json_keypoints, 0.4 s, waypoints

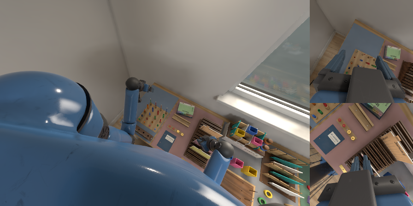R 360 -191 949, 29 24 -93, 80 -60 9, 14. L 510 300 1084, 57 0 -82, 13 -99 9, 94. Base. Camera 91 29 1695, 47 22 -86, 43 -90 0
{"right": {"points": [325.0, -219.6, 1060.4, 346.3, -180.5, 947.7, 373.3, -200.6, 950.9]}, "left": {"points": [441.7, 299.9, 1182.4, 517.0, 243.6, 1088.6, 502.5, 356.2, 1078.6]}, "base": [0.0, 0.0, 0.000]}

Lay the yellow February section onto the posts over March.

{"right": {"points": [315.0, -242.4, 1053.2, 302.0, -235.7, 932.9, 335.2, -242.1, 933.7]}, "left": {"points": [442.3, 299.8, 1182.9, 517.6, 243.4, 1089.0, 503.1, 356.1, 1079.0]}}
